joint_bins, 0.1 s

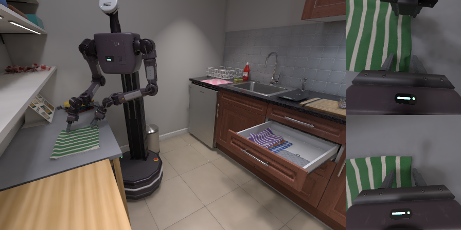R joints -29 9 -6 108 38 -60 31, 333 -340 803, 26 -34 -90, -84 -54 -3, 51. L joints 0 6 -79 85 19 -39 5, 244 -209 803, 37 -54 -75, -84 -54 -3, 51. Torso joints 849. Base. Camera 1288 574 1356, -91 -13 -39, -14 99 -2

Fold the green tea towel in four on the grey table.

129 127 129 126 126 129 129 118 128 127 128 126 127 129 128 118 128 128 128 128
